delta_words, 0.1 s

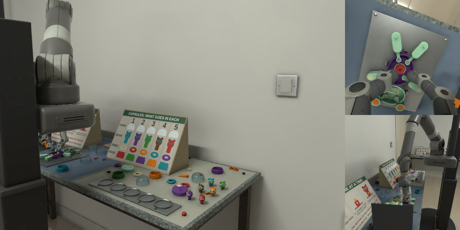R -594 379 1386, -6 100 -1, -92 -5 38, 16, tips 0 -20 176, 30 124 157, 0 18 178, -30 124 157. Base. Camera 441, 0 15 99, 100 -1 0

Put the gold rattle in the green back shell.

R right 4 up 17 near 2 cw 3 open 1t500499500i500499501m500501500 B500500500
